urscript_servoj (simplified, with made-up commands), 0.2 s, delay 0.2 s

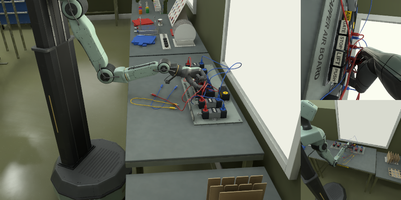R joints -19 13 92 0 -35 -66, 748 201 76, 81 -30 -50, 40 91 10, 0, tips 19 43 129, 25 66 133, 8 53 77, -13 51 68. Torso joints 635. Base. Camera 1142 -1299 906, -38 77 -51, 90 42 -4
servoj([-0.3335, 0.2268, 1.6067, 0.0020, -0.6072, -1.1547])
rq_move(255)
set_thumb([0.019, 0.043, 0.129])
set_index([0.025, 0.066, 0.133])
set_middle([0.008, 0.053, 0.077])
set_ring([-0.013, 0.051, 0.068])
set_torso([0.635])
set_base([0.000, 0.000, 0.0000])

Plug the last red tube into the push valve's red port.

servoj([-0.3336, 0.2211, 1.5816, 0.0051, -0.5769, -1.1531])
set_thumb([0.026, 0.071, 0.111])
set_index([0.031, 0.038, 0.110])
set_middle([0.008, 0.054, 0.075])
set_base([0.000, 0.000, 0.0001])
